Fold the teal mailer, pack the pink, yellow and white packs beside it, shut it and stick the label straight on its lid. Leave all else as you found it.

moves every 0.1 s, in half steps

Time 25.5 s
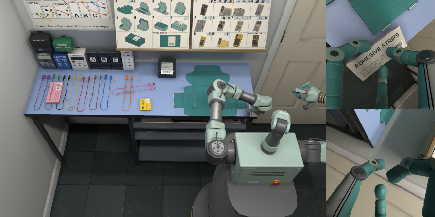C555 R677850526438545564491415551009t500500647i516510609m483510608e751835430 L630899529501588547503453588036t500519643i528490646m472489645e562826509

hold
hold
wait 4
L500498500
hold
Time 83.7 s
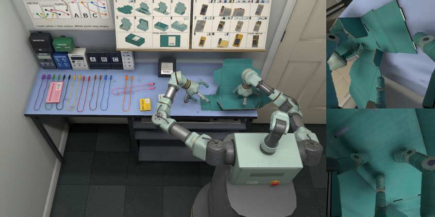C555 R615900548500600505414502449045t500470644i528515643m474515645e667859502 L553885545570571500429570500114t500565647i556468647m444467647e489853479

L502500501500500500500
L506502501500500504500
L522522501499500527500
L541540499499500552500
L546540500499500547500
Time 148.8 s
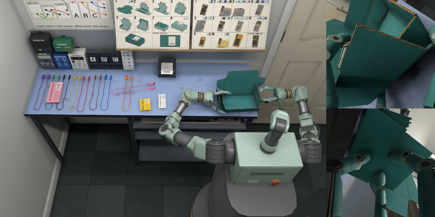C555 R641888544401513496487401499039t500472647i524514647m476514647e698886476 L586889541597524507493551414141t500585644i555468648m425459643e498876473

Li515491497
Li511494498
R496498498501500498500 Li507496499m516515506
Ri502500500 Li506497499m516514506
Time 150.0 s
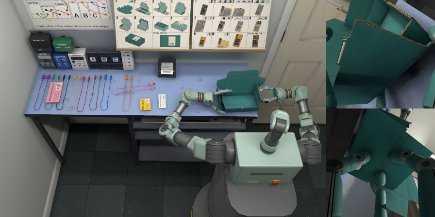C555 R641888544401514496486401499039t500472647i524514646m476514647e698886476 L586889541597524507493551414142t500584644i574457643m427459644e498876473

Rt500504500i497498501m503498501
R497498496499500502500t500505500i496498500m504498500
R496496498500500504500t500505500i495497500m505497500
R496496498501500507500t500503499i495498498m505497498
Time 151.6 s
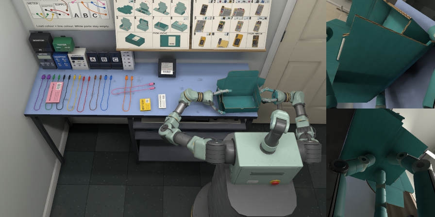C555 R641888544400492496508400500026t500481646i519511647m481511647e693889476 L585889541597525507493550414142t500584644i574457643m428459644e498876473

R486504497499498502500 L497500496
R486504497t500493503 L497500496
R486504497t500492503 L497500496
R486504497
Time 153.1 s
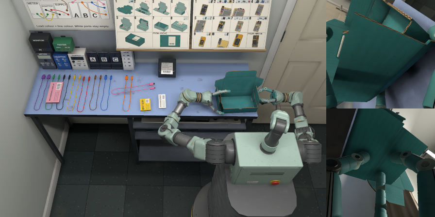C555 R639888544400491496509400500041t500470646i524514646m476514647e692890475 L583889540597525507493550414142t500585644i574457643m428459644e497876472

R494496494500502500500
R493496496501502498500
R492494494500502491500t500491503
R490494493500500479500t500493503e503500499
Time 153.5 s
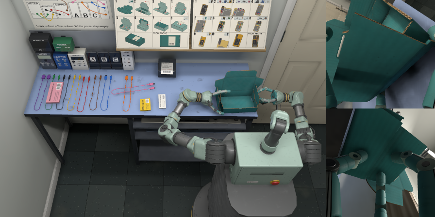C555 R639887544400493498507400500043t500467647i524514646m476514647e693890474 L583889540597525507493550414142t500585644i574457643m428459644e497876472

R489494492501500473500t500494502e509496500
R488494493500500470500t500497501e512490504
R490494493500500466500t500498501e520482506
R492494494501500460500t500505498i496497499m504497498e521476511
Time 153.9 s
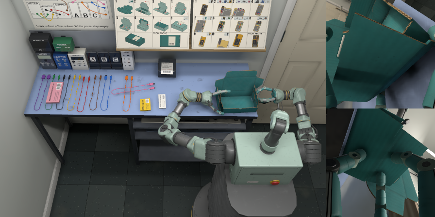C555 R638887543401512498488401500045t500464648i523515646m476514647e696889474 L584889540597525507493550414142t500585644i574457643m428459644e497876472

R488494496501500451500t500514496i491493497m511494496e522468519
R484498496501500444500t500518494i485490494m517490493e521462525 L505494498
R479500498501500439500t500514495i487490494e517456532
R479504498502500437500t500495502i510504505m489506504e510454537
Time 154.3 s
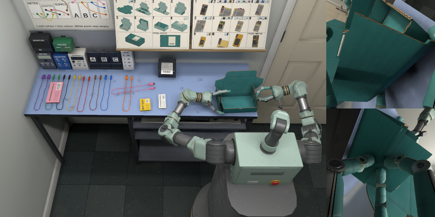C555 R637887542408538498462408499016t500480643i512508641m488507641e701883477 L584889540597525507493551414142t500585644i574457643m428459644e497876472

R477504497502500437500i518509508m481511508
R474506493502500437500i523512509m477513509
R472506494502500437500i522511508m479512507
R472510494502498437500i521511507m481511506
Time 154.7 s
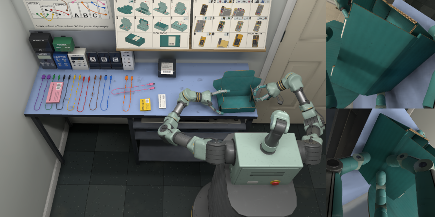C555 R635887542432573499427432498032t500472646i518511643m480512644e703872484 L583889540596526507493551414142t500585643i574457643m427459644e497876472

R472516494500498436500i521510506m482510505
R470520493500498436500i522509506m481509505 L513498498
R470528493500500436500i523510507m481509506
R470534493498500436500i524511507m480510506e434448551
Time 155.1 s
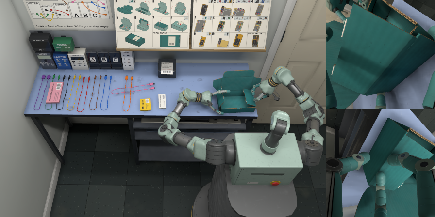C555 R633887542463593501407463498033t500472646i518511643m479511643e699858494 L583889540596526507493551414142t500585644i574457643m427459644e497876472

R472542492498500436500i526513508m479511507e425456546
R474548493496500439500i527514508m478513507
R481550492498500458500i528517509m477515508
R490552493496500478500i530520509m476518509
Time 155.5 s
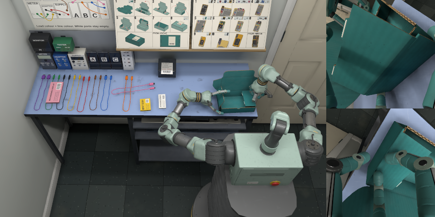C555 R631886543497600502400497498030t500472646i520505642m480506642e688846502 L583889540596525507493551414142t500584644i574457643m427459643e497876472

Ri531521509m474520509
Ri531522509m473521509
Ri531523509m472522509
R498550492i531525508m472523508
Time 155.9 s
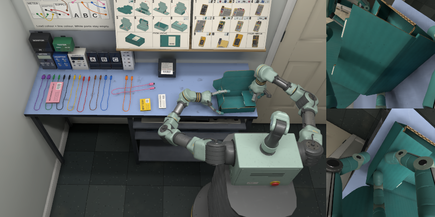C555 R631886543499600502400499498030t500472646i520505642m480506643e687845502 L583889540596525507493551414142t500584644i574457643m427459643e497876472

R499540493494498506500i531526508m472524508
R501528494494496515500i532527508m471525508
R501518494495496522500i531528508m471526508 L510498499
R501514494495498527500i527526505m475523505
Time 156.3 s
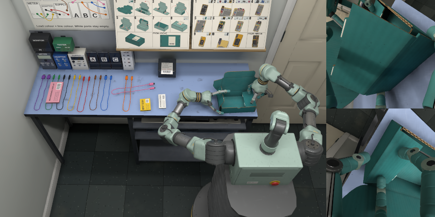C555 R631886542491600501400491496057t500472646i535520649m466521650e689847501 L583889540597525507493551414142t500584644i574457643m428459644e497876472

R504510497497500535500i511513501m487513501 L506498497
R504494497498500542500i484489498m500502500 L498496495
R497500494500500538500i478482497m508496500
R492508494500500530500i478483496m515487498
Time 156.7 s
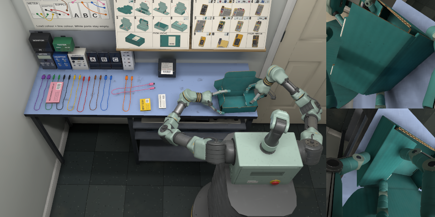C555 R630887542466594498406466496063t500472647i532521648m459531651e695856496 L584889540597524507494551414142t500583645i574457643m429458644e497876472

R488514496501500507500i485487496m517483497
R488516498500500487500i489490496m514486496e474502511
R487514500502500467500i493491497e460480524
R486516497502500458500
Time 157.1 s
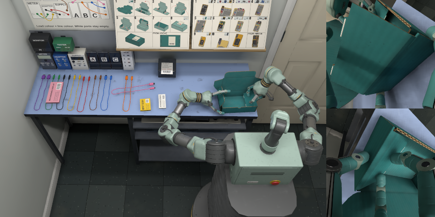C555 R628890542474597499403474496041t500470647i522513645m474515647e693858497 L584889540597524507494551414142t500583645i574457643m429458644e497876472

R488516498503500452500t500502500m502498500
R490516497502500454500t500503500i498496500
R495512497502500467500
Rt500505499i501498501
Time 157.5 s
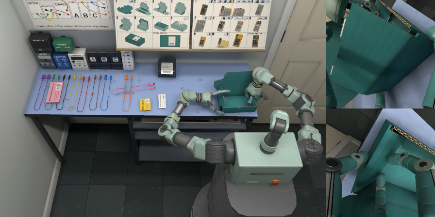C555 R627892542499600500400499496037t500469647i519510645m476514647e685850502 L583889540597524507494551414142t500583645i574457643m429458644e497876472

R499502497501500494500t500505499i503499502
Rt500506499i504500502
Ri505501502
R501502498t500504499i498498501m504498500
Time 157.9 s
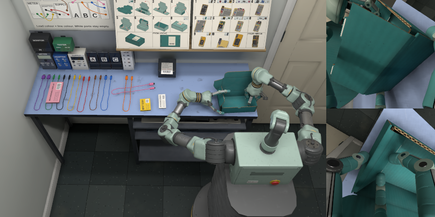C555 R627892542500600500400500496038t500470647i520512646m476514647e684849503 L583889540597524507494551414142t500583644i574457643m429458644e497876472

R502510496t500502499i497498501m505497500
R504520497m505497500
R505526498i495497500m505497500
R507524499i495496500m505497500
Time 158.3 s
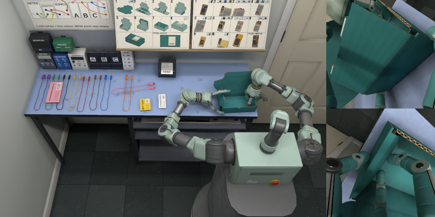C555 R627896542500600500400500496031t500471647i517511647m482511647e684851502 L583889540597524507494551414142t500583645i574457643m429458644e497876472

R508518498t500501500i495496500m505497500
R508512498i495496500m505497500
R507508499i495495499m505496499
R507508499i494495499m505495499
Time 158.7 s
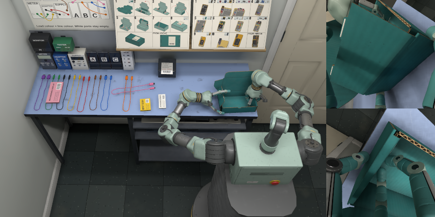C555 R628898542500600500400500496025t500470647i512510648m487510647e684853501 L584889540597524507494551414142t500583645i574457643m429458644e497876472

Ri494494498m505495499
Rm505495499
Ri494493498m505494499
Rm506494499
Ri494493498m506493498
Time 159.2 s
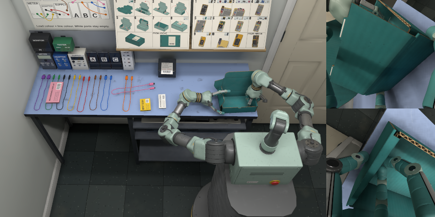C555 R628898542500600500400500496021t500470647i509509648m490509648e684854501 L584889540597523507494551414142t500583645i574457643m429458644e497877472

Rm506493498
Rt500514494i483487488m516487488
Rt500527488i471480474m529480474
R507498499t500535481i464475461m536476461
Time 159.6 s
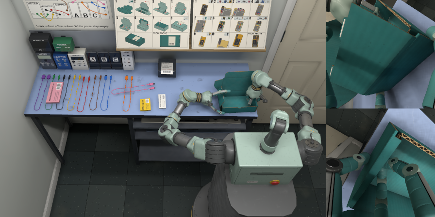C555 R629899542500600500400500496008t500476645i505503645m495503645e684854501 L584889540597523507494551414142t500583645i574457643m429458644e497877472

R505492498i466477464m534478464
R502488496t500524486i467484467m533485468
R502490496
hold
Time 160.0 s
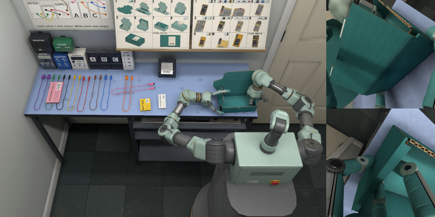C555 R629898542500600500400500496003t500480643i504499644m495499644e685853501 L583889540597524507494551414142t500583644i574457643m429458644e497876472

R501494498
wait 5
Rt500513494i481491486m519491486
Rt500501500i499500500m501500500
Rt500499500i501501500m499501500
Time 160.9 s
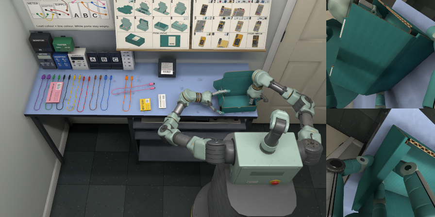C555 R629898542500600500400500496005t500479644i505500645m494500645e685853501 L583889540597524507494551414142t500583644i574457643m429458644e497876472

Rt500498500i502501500m498501500
Rt500497499i502501499m498501499
Rt500491500i510506500m490506500
Rt500481501i521514501m480514501
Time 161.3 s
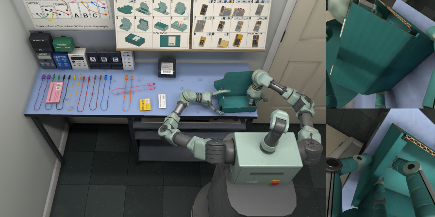C555 R629898542500600500400500496011t500475644i508501645m492502644e685853501 L583889540597524507494551414142t500583644i574457643m429458644e497876472

Rt500485502i520514502m481513502
Rt500494502m487510502
Rt500502501m494505501
Rt500505500i502502500
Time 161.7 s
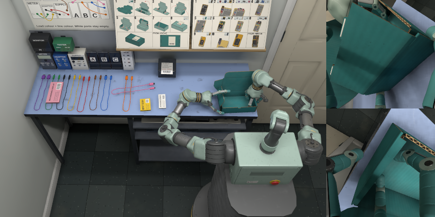C555 R629898542500600500400500496053t500461646i528516646m472516647e685853501 L583889540597524507494551414142t500583644i574457643m429458644e497876472

Rt500505500
hold
hold
hold
hold
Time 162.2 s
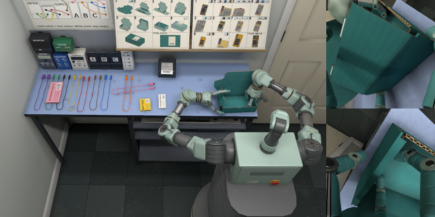C555 R629898542500600500400500496051t500466646i529517646m471517647e685853501 L583889540597524507494551414142t500583644i574457643m429458644e497876472

R504482497
R505452496
R506426497e505450512
R509416496e505444512
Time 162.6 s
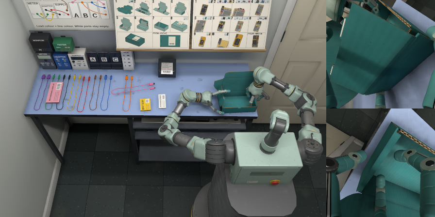C555 R630889542500600500400500496051t500466646i529517646m471517647e686847502 L583889540597524507493551414142t500583644i574457643m429458644e497876472

R520432497
R537458499
R541488499
R528510499
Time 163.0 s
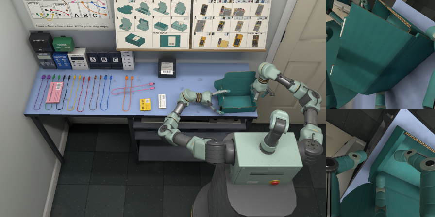C555 R635883542500600500400500496051t500466646i529517646m471517647e690841502 L583889540597524507494551414142t500583644i574457643m429458644e497876472

R510520499
R501524498
R499524497
R502532496i500501501
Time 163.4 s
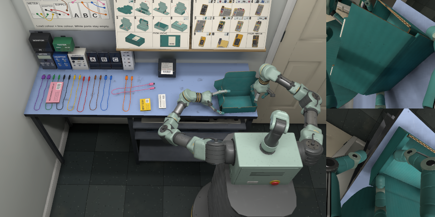C555 R635885542499600501400499496051t500466646i529515645m471516646e691843502 L583889540597524507494551414142t500583645i574457643m429458644e497876472

R504536497m499501501
Rm499502501
R505526498i500503503m499503502
R505512498i500504503m499504502
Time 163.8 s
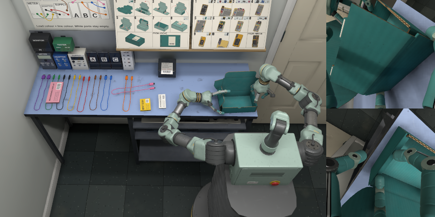C555 R635885542499600500400499496050t500466646i529515645m471515645e691844501 L583889540597524507494551414142t500582645i574457643m429458644e498876472

R504498497i501505504m499505503
R504486497
R502482496
R500484496i501502501m499501501
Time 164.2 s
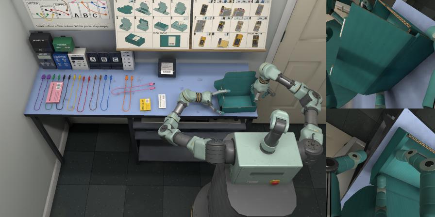C555 R636884542500600500400500496054t500466646i530519648m470519648e691842502 L583889541597524507493551414142t500583645i574457643m429458644e497876472

Ri499499499m500498499
Ri499498498
hold
hold
R478496499501500494500 Lt500494502i502499500m506508503
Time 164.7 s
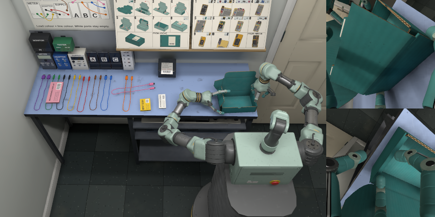C555 R636883542500600500400500496052t500466646i529517646m470517647e691841502 L583889540597524507494551414142t500583645i574457643m429458644e497876472

R454500500500502487500e439492520 Lt500499500i501500500m500500501
R450522500 Lt500501500i501500500m499499500
R466550500500502491500 Lt500503500i501499500m498499500
R485572499 Lt500504499i503498499m498500500
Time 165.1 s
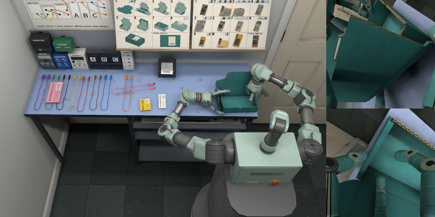C555 R628887542507600500400507497052t500466646i529517646m470517647e683842504 L583889540597524507494551414142t500585644i576456643m426456643e497876472

R493578496 Lt500506496i505497497m494498497
R496564495 Lt500505497i502499498m496498498
R497546496t500502500 Li500501500m497499499
R499532497e491538491 Lt500500501m501501501
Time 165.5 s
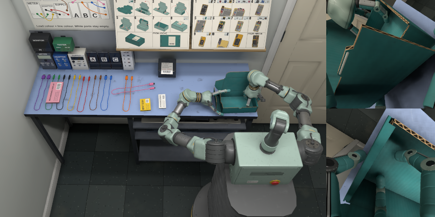C555 R627899542508600500400508497053t500465646i529517646m470517647e680851503 L583889540597524507493551414142t500592640i579454641m420454641e497876472

R502526496 L499496497t500497502i498501502
R502526496t500503500 L487488500497502501500t500494503i496502502m507504503
R504526497t500504499i498499500m503499500 L471478503497504501500t500493503i493504503m510506504
Rt500508498i492497499m508497499 L455470503496504500500m509505504
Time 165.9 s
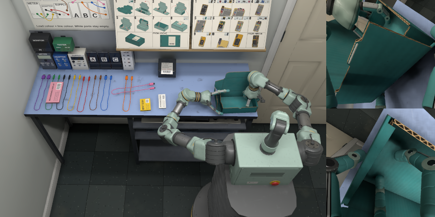C555 R627900542506600501400506497052t500464647i530516645m471515645e680853502 L581887540597524505492550414142t500587643i575457644m425457643e496875472

Rt500512496i487494497m514494496 L443470501496504500500t500496502i496502502
Rt500515495i483492496m517492495 L425472500t500491504i492505504m509505505
L412474498t500490505i492505504
Rt500510498i496497501m504497501 L433480498t500493504i495503503m506505504
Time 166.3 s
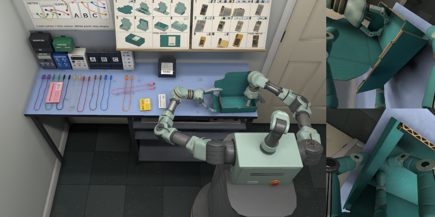C555 R627901543507600501400507497026t500471644i515510640m486509640e680854502 L569883540597524503491548413142t500582646i567462648m431458646e491870471

Rt500504500i504501504m496502504 L463488496t500495502i499500501m504505502
Rt500502501i508504505m492504505 Li501499500m501501500
Rt500501500i510505505m491505505 Lt500500499i502499499
Rt500501500i511506505m489506505 Li502499499m501500500
